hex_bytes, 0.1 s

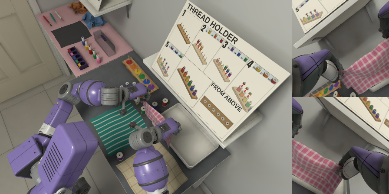R 110 882 422, 28 94 20, 77 -34 53, 1, tips 16 41 123, 21 57 124, 4 58 124, -13 54 121. L -4 881 586, 28 94 19, -77 34 -54, 0, tips 15 -42 122, 21 -56 125, 5 -59 124, -12 -55 122. Base. Camera 1081, 0 83 56, 100 0 0

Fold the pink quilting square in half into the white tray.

800800800800800800FFF800800800800800800800800800800800800800800800800800800FE9800800800800800800800800800800800800800800800
